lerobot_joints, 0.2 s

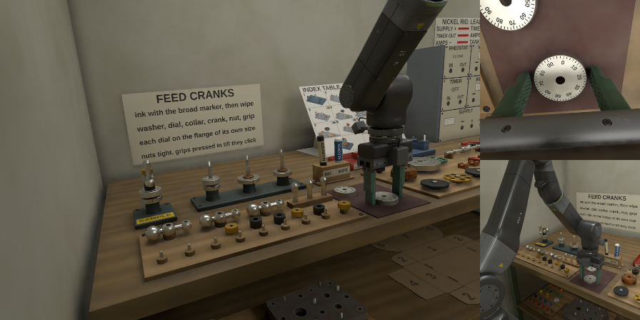R joints 3 41 97 0 42 -4, 505 -85 878, 0 0 -100, 3 -100 0, 68. Torso joints 466. Camera 19 415 1129, 92 -32 -22, -35 -93 -8
{"j1.pos": 2.5, "j2.pos": 41.1, "j3.pos": 97.1, "j4.pos": -0.1, "j5.pos": 41.9, "j6.pos": -3.9, "grip.pos": 62, "t1.pos": 466.1}

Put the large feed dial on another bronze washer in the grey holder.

{"j1.pos": 2.5, "j2.pos": 41.1, "j3.pos": 97.0, "j4.pos": -0.1, "j5.pos": 42.1, "j6.pos": -3.9, "grip.pos": 44, "t1.pos": 466.1}
